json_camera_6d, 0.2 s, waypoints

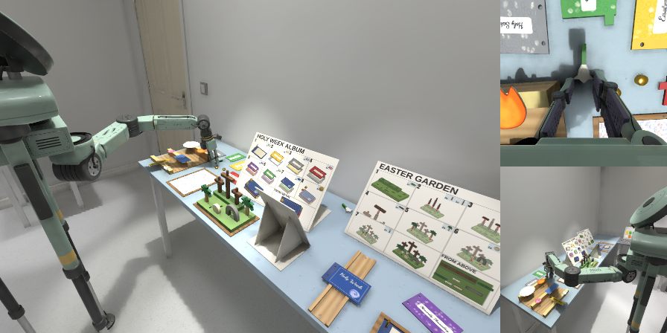R -217 -34 1391, 13 82 56, 63 37 -68, 32. Base. Camera 1439, 2 -89 -46
{"arm": {"position": [-0.217, -0.034, 1.391], "rotation": [0.766, -0.443, 0.466, 0.630, 0.373, -0.682], "gripper": 0.032}, "base": [0.000, 0.000, 0.000]}

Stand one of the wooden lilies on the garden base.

{"arm": {"position": [-0.217, -0.052, 1.381], "rotation": [0.766, -0.443, 0.466, 0.630, 0.373, -0.682], "gripper": 0.000}, "base": [0.000, 0.000, 0.000]}
